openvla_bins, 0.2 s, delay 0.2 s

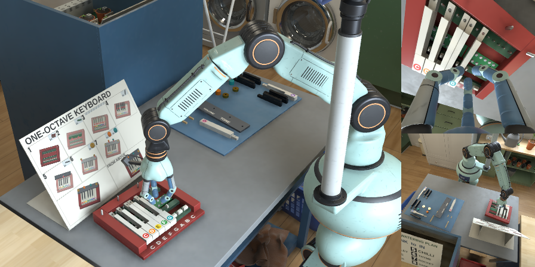R -128 187 1552, -3 83 55, 66 -40 63, 18, tips 0 -17 147, 15 8 147, -15 8 147. Base. Camera 1140, 1 -81 -59

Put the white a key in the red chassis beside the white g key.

128 128 128 128 128 128 33 128 128 128 128 128 128 128 128 128 129 122 130
